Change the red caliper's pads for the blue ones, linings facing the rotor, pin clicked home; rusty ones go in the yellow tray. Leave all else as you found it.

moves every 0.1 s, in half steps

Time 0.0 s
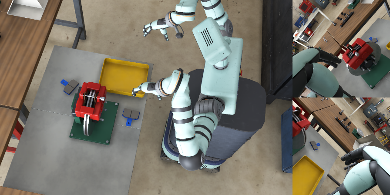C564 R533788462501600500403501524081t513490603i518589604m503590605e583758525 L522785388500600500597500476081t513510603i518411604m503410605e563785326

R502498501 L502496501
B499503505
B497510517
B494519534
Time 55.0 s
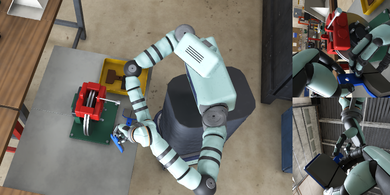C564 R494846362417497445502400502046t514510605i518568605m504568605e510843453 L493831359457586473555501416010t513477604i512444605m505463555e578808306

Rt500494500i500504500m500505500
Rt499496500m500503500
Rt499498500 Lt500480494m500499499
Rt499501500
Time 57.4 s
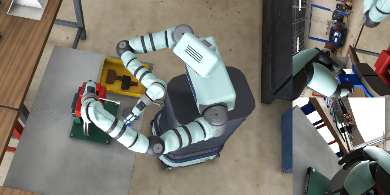C564 R507871401457590493447469421058t513504605i518575605m504575605e500844485 L458810407456582537482532407011t512477605i512444605m505462553e531812346

R505534551519472465500
R504538553514468464500
R502540554509466466500
R502542554505466467500
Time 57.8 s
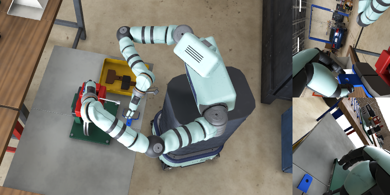C564 R509880412483598497462491408058t513504605i518575605m504575605e501841506 L458809407456582537482532407011t512477605i512444605m505462553e531812346

R503546545502472472500
R503552530501482481500 L504496501
R503552516501490489500
R502544506
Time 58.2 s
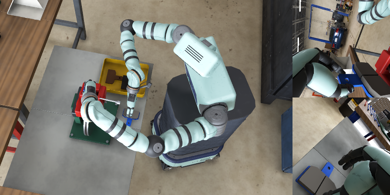C564 R510891420499600497476496403058t513504605i518575605m504575605e506845517 L458810407456582537482532407011t512477605i512444605m505462553e531812346

R502526499
R502508499
hold
hold
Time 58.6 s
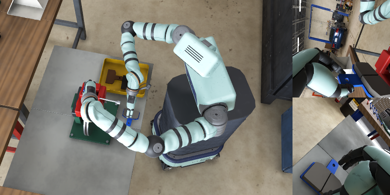C564 R509895420499600497476497403058t513504605i518575605m504575605e506848517 L458810407456582537482532407011t512477605i512444605m505462553e531812346

hold
hold
R504498499 L504496499
R503498497 L505496496
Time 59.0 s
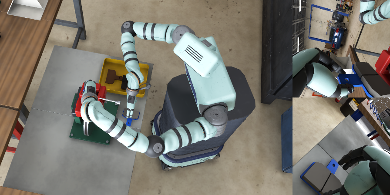C564 R510895420499600497476497403058t513504605i518575605m504575605e506848517 L458810407456582537482532407011t512477605i512444605m505462553e531812346

R503498497
hold
hold
L504498501
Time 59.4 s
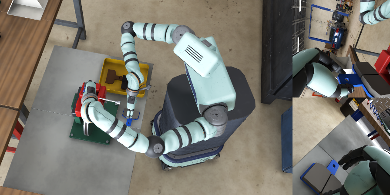C564 R510895419499600497476497403058t513504605i518575605m504575605e506848516 L458810406456582537482532407011t512477605i512444605m505462553e531812345

L504508499499496504500
L503516497498494507500
L506518498500496506500
L506518500500496506500
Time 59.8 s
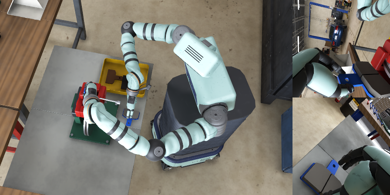C564 R510895419499600497476497403058t513504605i518575605m504575605e506848516 L458813406452581535484531406011t512477605i512444605m505462553e532816342

L504516499
L502510499
L498504501501500502500
L492502502502500506500
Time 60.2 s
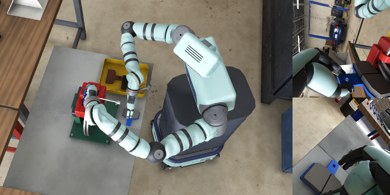C564 R510895419499600497476497403058t513504605i518575605m504575605e506848516 L457817406450580534484530406011t512477605i512444605m505462553e533818341

L492500502498500509500
L494496502493500511500e498492507
L500498506486498510500
L505500511481498512500
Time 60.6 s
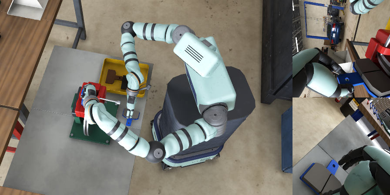C564 R510895419499600497476497403058t513504605i518575605m504575605e506848516 L455818406445578531483526405011t512477605i512444605m505462553e533817342

L508502512483498513500
L507504510489498512500
L507506508492500509500
L506508506494500506500
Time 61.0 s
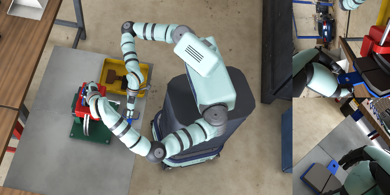C564 R510895419499600497476497403058t513504605i518575605m504575605e506848516 L456819408437575521482512402011t512477605i512444605m505462553e533816341

hold
hold
hold
L503502503496500501500
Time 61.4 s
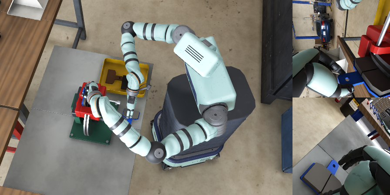C564 R510895419499600497476497403058t513504605i518575605m504575605e506848516 L456820409436575520482511402011t512477605i512444605m505462553e533817341

L504510505492498502500
L504512507490498503500
L504512507490498503500
L504514505
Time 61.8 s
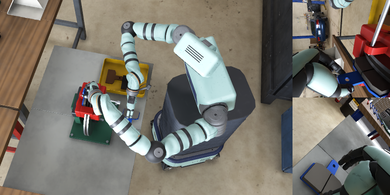C564 R510895419499600497476497403058t513504605i518575605m504575605e506848516 L456824410435575514483504401011t512477605i512444605m505462553e533817341

L505516503498500501500
L504516501498500501500
L502516501
L502516501
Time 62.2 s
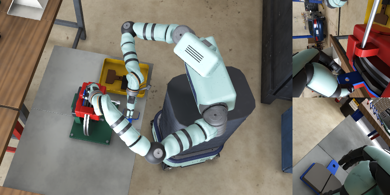C564 R510895419499600497476497403058t513504605i518575605m504575605e506848516 L456828410435575513483502401011t512477605i512444605m505462553e533819341

L504516501t501485495i502515496
L504512501t500495499i501505499
L502506499t500501500i500499500
Lt500501500i500499500
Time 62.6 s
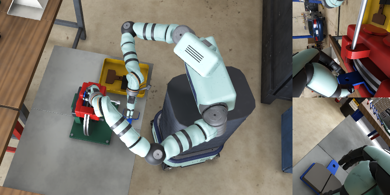C564 R510895419499600497476497403058t513504605i518575605m504575605e506848516 L456832410435575513483502401013t512478605i512443605m505462553e533821340

Lt500502500i500499500
Lt500502500i500498500
Lt500507500i500494500m500500501
Lt500508500i500492500m500501505
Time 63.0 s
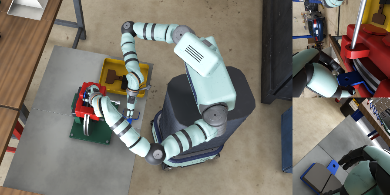C564 R510895419499600497476497403058t513504605i518575605m504575605e506848516 L456832410435575513483502401020t512482605i512438605m505462554e533821340

Li500494500m500500505
Li500498500m500500505
R502498499 Lm500500505
R501508502500498500500
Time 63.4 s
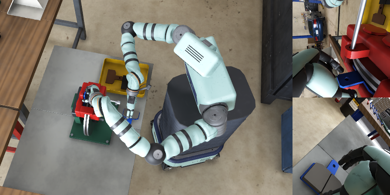C564 R510896419499600497476497403058t513504605i518575605m504575605e506848516 L456832410435575513483502401026t512487605i512434605m505463560e533821340

R501516502
R501520502 Lm500500501
R500520500
R500518500
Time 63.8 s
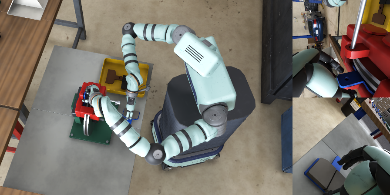C564 R509901420499600497477497403058t513504605i518575605m504575605e508851517 L456832410435575513483502401026t512487605i512434605m505463562e533821340

R502516499t500502500i499497500m500497500
R502510499t500504500i499494500m500495500
R502506499t500504500
Rt500504500i500495500m500495500
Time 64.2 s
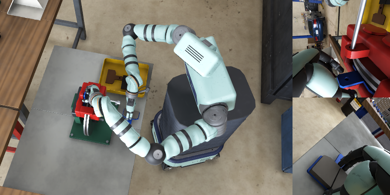C564 R509903419499600497477497403050t513507605i517569605m504570605e508853517 L456832410435575513483502401026t512487605i512434605m505463562e533821340

R502498501t500504500i500495500m500495500
Rt500504500i500495500m500495500
Rt500504500i500501500m500495500
Rt500499500m500498500
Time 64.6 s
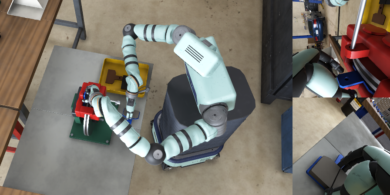C564 R509903420499600497477497403044t513510605i517567605m504566606e508853517 L456832410435575513483502401026t512487605i512434605m505463562e533821340

Rt500509499i500493499m500497499
Rt501520497i500486498m500494498
Rt502528493i500481496m500491497
Ri500483497
Rt502528493i499482496m500489498
Ri499481496 L504494501
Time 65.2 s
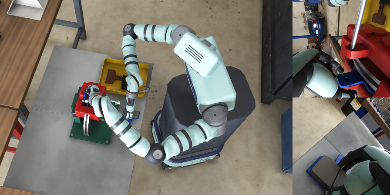C564 R509903420499600497477497403040t513513604i518565605m504565605e508853517 L456832410435575513483502401026t512487605i512434605m505463562e533821340

L504480501
R502494499 L502462501
R502492499 L502448501
R502488501 L502440499503502497500
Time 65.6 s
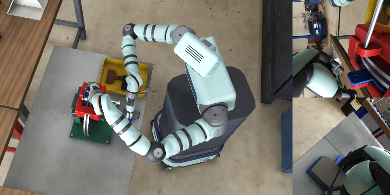C564 R509903420499600497477497403040t513512605i517565605m504565606e508853517 L456827410435575513483502401026t512487605i512434605m505463562e533817342

R502474501 L501430498507502496500
R504460499 L499422496513504494500e491460526
R505442496499500498500 L494408495518506490500
R509430495497500497500 L494396494523508487500
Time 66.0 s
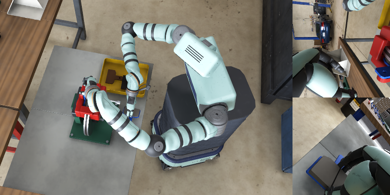C564 R510895419500600497477497403040t513512605i517565605m504565606e506848517 L455808410440577522481513403026t512487605i512434605m505463562e531808347

R518420490493500492500 L502390493527510486500
R529412485492500486500 L516388491530510482500
R538404480488500481500 L542398487532510482500e497472530
R541396477484500476500 L564416485534512481500e498508499
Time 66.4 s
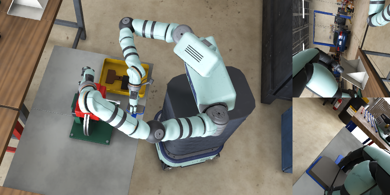C564 R515877416510599490476492403040t513512605i517565605m504565606e503838516 L459785409453576544476537410026t512487605i512434605m505463562e531799356

R540390480482498474500 L583438479534514481500e496544472
R537388485481498472500 L597458477532514482500e495570457
R533388492481498470500 L606480478530514482500
R529386500479498471500 L611498481529516485500
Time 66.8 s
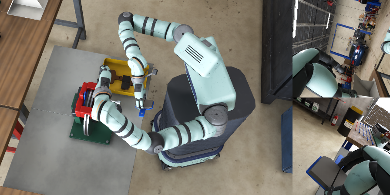C564 R524853413530593477475484405040t513512605i517565605m504565606e502828516 L479775405468568566474561425026t512487605i512434605m505463562e531812346

R523384506476496470500 L611514481527516486500
R517384509476494468500 L607526482525516486500
R510386514473494464500 L592530487522514489500
R503388518470494463500 L574530490518512490500
